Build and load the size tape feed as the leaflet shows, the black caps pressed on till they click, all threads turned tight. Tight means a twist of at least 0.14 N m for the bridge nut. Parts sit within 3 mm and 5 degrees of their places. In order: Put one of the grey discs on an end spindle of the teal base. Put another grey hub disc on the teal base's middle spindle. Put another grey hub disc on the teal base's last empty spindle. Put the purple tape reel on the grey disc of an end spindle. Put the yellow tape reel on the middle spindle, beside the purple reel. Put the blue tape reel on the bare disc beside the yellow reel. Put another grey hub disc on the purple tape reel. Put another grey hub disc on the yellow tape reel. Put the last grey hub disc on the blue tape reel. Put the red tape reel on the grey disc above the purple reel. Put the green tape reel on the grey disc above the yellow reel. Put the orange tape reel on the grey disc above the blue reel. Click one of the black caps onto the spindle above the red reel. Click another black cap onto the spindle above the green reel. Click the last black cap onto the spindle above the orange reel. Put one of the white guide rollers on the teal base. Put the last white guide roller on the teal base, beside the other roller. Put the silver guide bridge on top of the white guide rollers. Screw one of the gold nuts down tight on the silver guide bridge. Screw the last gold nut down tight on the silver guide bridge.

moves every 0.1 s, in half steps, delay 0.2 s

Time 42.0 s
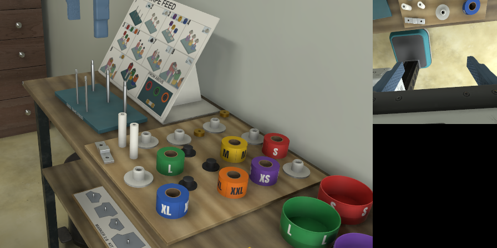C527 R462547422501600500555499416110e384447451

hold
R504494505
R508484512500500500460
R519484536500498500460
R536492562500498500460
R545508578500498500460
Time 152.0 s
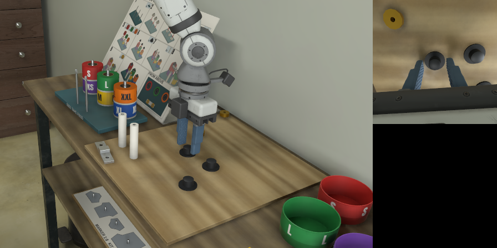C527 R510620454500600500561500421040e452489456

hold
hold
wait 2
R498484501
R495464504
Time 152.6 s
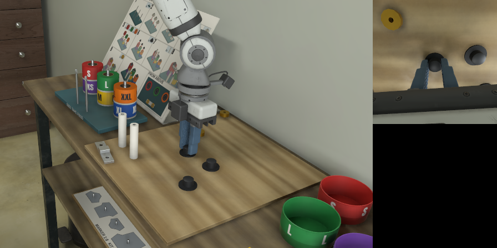C527 R510621454500600500561500421021e453490456

R480436517
R462418528
R451412538
R444414544
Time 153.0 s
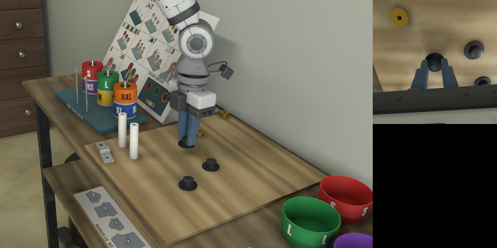C527 R508614456500600500561500421021e449484456

R440424551
R435436561
R432454571
R429470578
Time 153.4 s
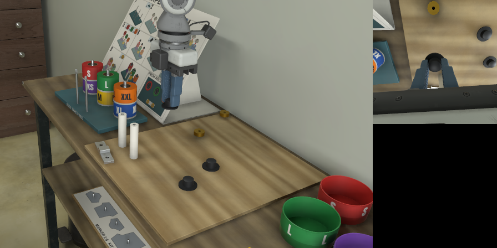C527 R497596465501600500561499421021e434469461

R429486582
R430496586
R430500586
R430500586
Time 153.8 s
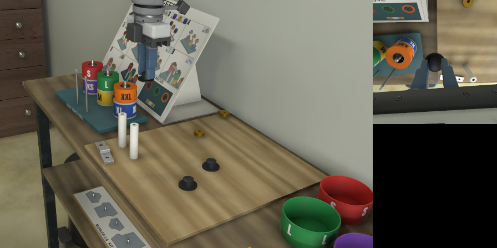C527 R481588482501600499561499421021e421460469

R428500586
R427500585
R430502586
R432504585
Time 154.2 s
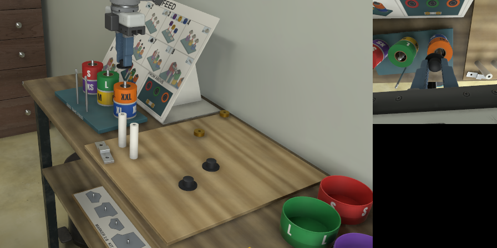C527 R466589501500600499561499421021e413458477

R434508580
R438512573
R451512561
R462512547
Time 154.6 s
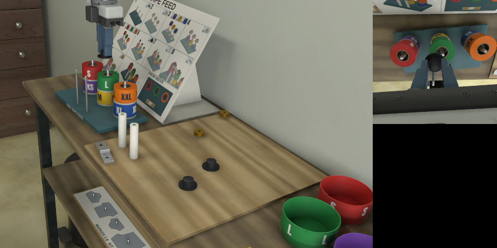C527 R451589520500600500561499421021e406457485

R476510532
R485506519
hold
R498502501
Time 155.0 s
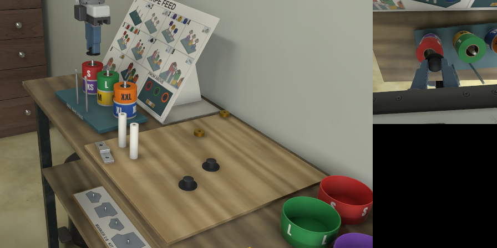C527 R443592530500600500561500421021e404458492

hold
R500500500
R500500500
R501512502
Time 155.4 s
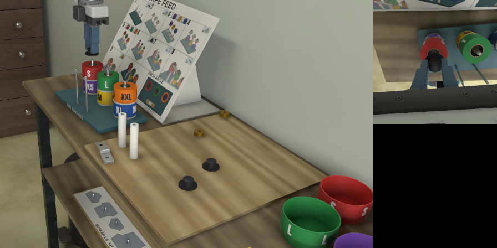C527 R441592532500600500561500421021e404459492

R501524502
R501530504
R501528502
R500528500
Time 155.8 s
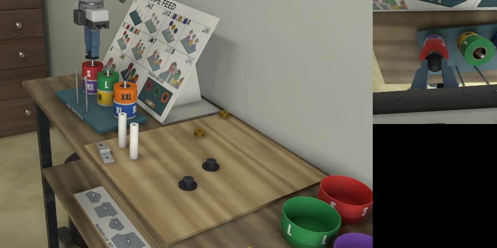C527 R442596532500600500561500421021e405460494

R499528498
R499528498
R499530498
R499528498
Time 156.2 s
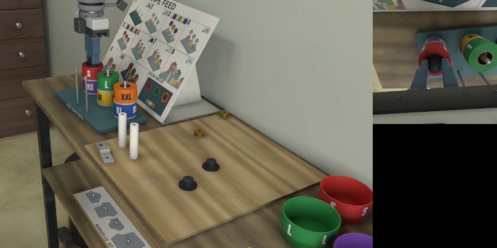C527 R442601532500600500561500421022e408463497

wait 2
R499512498
R500498500
R500496500
R500494500
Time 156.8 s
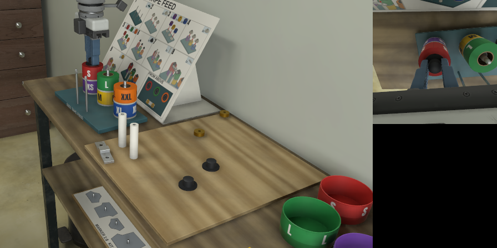C527 R442601532500600501561500421022e409463498

hold
hold
R500494500500500500515
hold
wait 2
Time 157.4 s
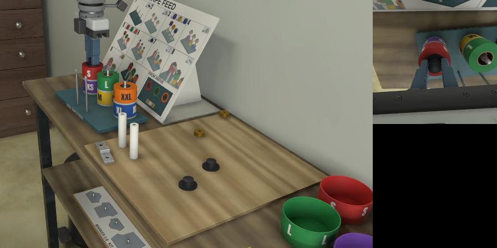C527 R442601532500600500561500421021e408463497

R499500498
hold
hold
hold
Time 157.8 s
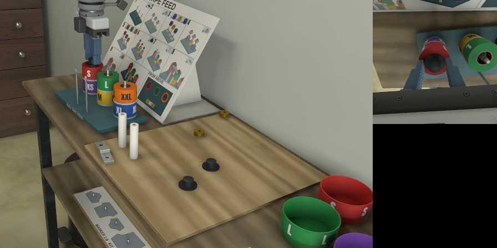C527 R442600532500600500561500421036e408462497

R500486500
R505470494500500500503
R525468472
R548476446
R564488428
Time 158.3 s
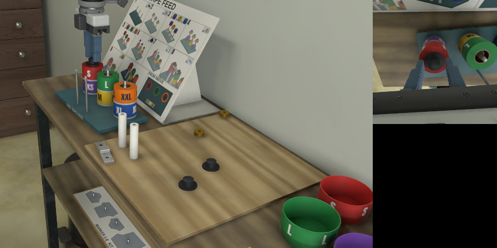C527 R442597532500600500561500421037e407461495

R571496422
R571500422
R573500422
R573500422
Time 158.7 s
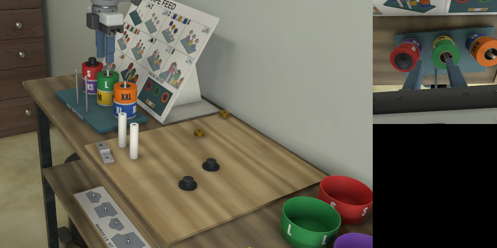C527 R455594517500600500561501421039e411459486

R571500422
R571500422
R573500422
R573500422
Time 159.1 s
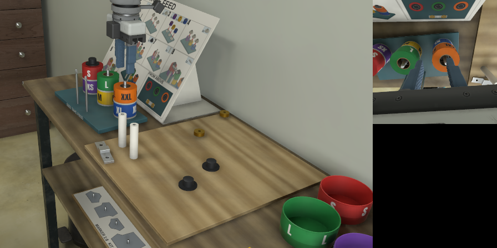C527 R470594500500600500561501421039e419461478

R573502422
R571500422
R571500422
R571504422
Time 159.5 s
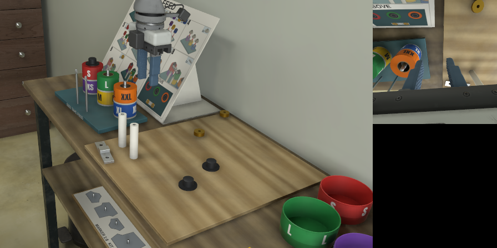C527 R486594483500600500561500421039e427465470

R573510422
R571520422
R567530425
R563542431
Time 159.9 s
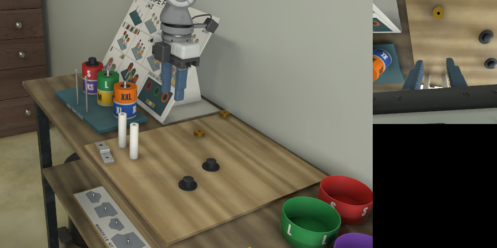C527 R501595465500600500561500421039e436470461

R559552434
R553556440
R544552451
R530538468
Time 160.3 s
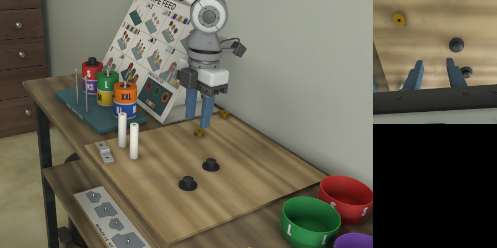C527 R514602451500600500561500421039e447482453

R519522480
R508510491
R501504498
hold
